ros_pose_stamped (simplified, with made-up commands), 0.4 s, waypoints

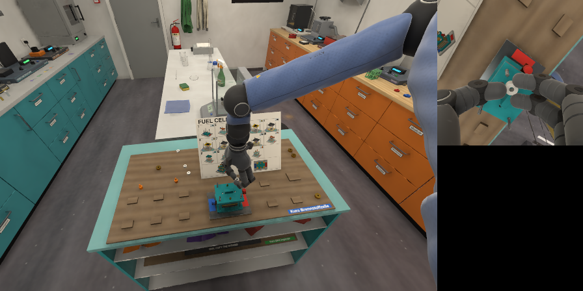R 597 -111 148, -3 -4 -100, -80 -60 5, 6, tips 0 -16 159, 15 12 160, -15 11 160. Base. Head -4 42. Camera 140 -10 759, 74 -4 -67, -6 -100 0
pose: {position: {x: 0.5966, y: -0.1112, z: 0.1479}, orientation: {x: 0.896, y: -0.444, z: -0.003, w: 0.025}}
gripper: {position: 0.0055}
thumb: {thumb_x: 0.0000, thumb_y: -0.0163, thumb_z: 0.1585}
index: {index_x: 0.0152, index_y: 0.0122, index_z: 0.1605}
middle: {middle_x: -0.0152, middle_y: 0.0112, middle_z: 0.1603}
base: {forward: 0.0000, left: 0.0000, turn_left: 0.000}
head: {pan: -0.063, tilt: 0.733}

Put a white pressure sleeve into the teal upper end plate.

pose: {position: {x: 0.5983, y: -0.1121, z: 0.1455}, orientation: {x: 0.900, y: -0.435, z: -0.005, w: 0.026}}
gripper: {position: 0.0023}
thumb: {thumb_x: 0.0000, thumb_y: -0.0150, thumb_z: 0.1576}
index: {index_x: 0.0152, index_y: 0.0095, index_z: 0.1594}
middle: {middle_x: -0.0152, middle_y: 0.0104, middle_z: 0.1598}
head: {pan: -0.066, tilt: 0.733}
